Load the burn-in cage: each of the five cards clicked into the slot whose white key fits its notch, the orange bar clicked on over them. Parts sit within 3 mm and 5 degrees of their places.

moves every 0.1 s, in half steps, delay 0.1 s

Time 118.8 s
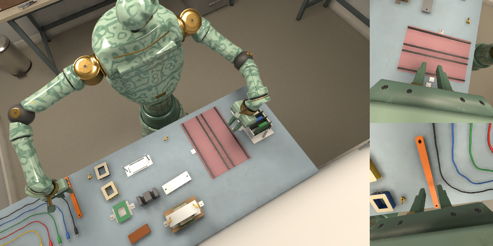C565 R345787292500600500414500449030e327706357 L540760360459588477452500588026e557740438

R503510499
R503524497
R503532497
R503534499
R502530501
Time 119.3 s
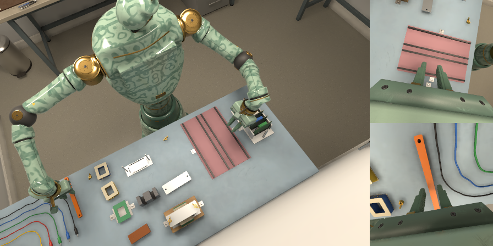C565 R346793291500600500414500449030e329708355 L540760360459588477452500588026e557740438

R500526500
R500518500
R500510500
hold
hold
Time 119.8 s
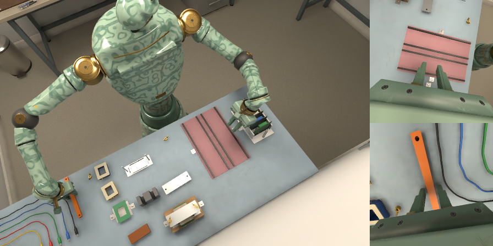C565 R346797291500600500414500449030e330709353 L540760360459588477452500588026e557740438

hold
R500500500500500500470
hold
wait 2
R501488503
R501468503
